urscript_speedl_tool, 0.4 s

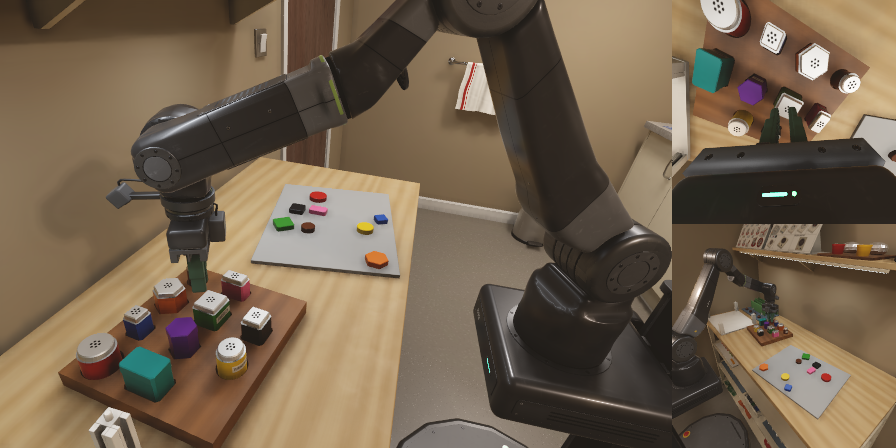R -183 378 456, 0 100 0, -21 0 98, 13. Camera 497, 4 50 87, 100 -8 0

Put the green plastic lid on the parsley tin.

speedl(in_tool([-0.102, 0.214, 0.018, 0.01, 0.00, -0.14]), a=5)
rq_move(132)
